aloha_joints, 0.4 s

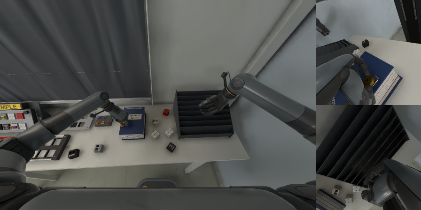R joints 20 76 -23 115 97 -80 122, 501 -250 252, -3 87 -50, 2 -50 -87, 13, tips 17 32 123, 25 62 125, 6 61 125, -14 62 121. L joints 28 59 -41 96 100 -74 -81, 481 230 101, 0 -1 -100, 28 96 -1, 10, tips 17 -27 108, 25 -62 109, 6 -44 64, -13 -42 57. Torso joints 722. Base. Head 0 50. Camera 128 0 722, 64 0 -77, 0 -100 0
[0.486, 1.025, -0.711, 1.683, 1.750, -1.284, -1.406, 0.10, 0.017, -0.027, 0.108, 0.025, -0.062, 0.109, 0.006, -0.044, 0.064, -0.013, -0.042, 0.057, 0.354, 1.321, -0.398, 2.004, 1.692, -1.393, 2.134, 0.14, 0.017, 0.032, 0.123, 0.025, 0.062, 0.125, 0.006, 0.061, 0.125, -0.014, 0.062, 0.121, 0.722, 0.000, 0.000, 0.000, -0.002, 0.880]

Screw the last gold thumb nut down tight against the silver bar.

[0.160, 1.105, -0.564, 1.976, 1.317, -0.842, -0.541, 0.16, 0.016, -0.023, 0.107, 0.025, -0.067, 0.109, 0.006, -0.044, 0.064, -0.014, -0.041, 0.057, 0.354, 1.319, -0.399, 2.001, 1.692, -1.393, 2.131, 0.14, 0.017, 0.032, 0.123, 0.024, 0.062, 0.125, 0.006, 0.061, 0.125, -0.014, 0.062, 0.121, 0.722, 0.000, 0.000, 0.000, -0.002, 0.880]
